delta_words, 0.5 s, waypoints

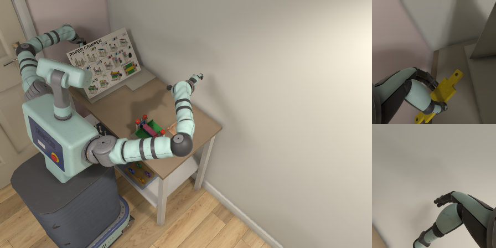R 142 1050 1091, 25 88 41, 46 -48 75, 81, tips 13 -10 103, 18 89 104, 3 90 105. L -528 1257 1538, 18 96 -22, -13 -20 -97, 35, tips 12 -13 105, 20 -60 105, 5 -60 106. Base. Camera 1363, 7 78 62, 100 -9 0

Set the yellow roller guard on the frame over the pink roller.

R right 0 tipaway 0i500500500 L right 9 up 161 near 18 tipaway 3 cw 4 tipleft 8 close 14t500491499i499502500m500507498 B500500500
